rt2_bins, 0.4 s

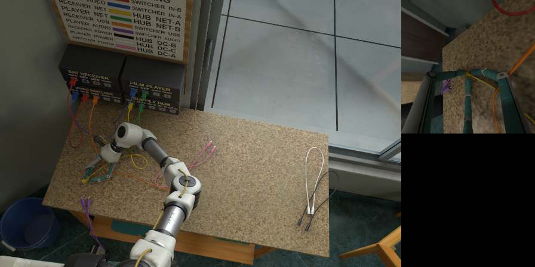R 439 114 16, -45 56 -69, 43 -54 -72, 17, tips 0 -15 199, 13 7 199, -13 7 200. Base. Camera 15 -292 1419, 45 -3 -89, 11 -99 8

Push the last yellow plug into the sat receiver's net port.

0 129 126 139 128 128 128 230 128 128 128 128 128 128 128 128 128 128 128 128
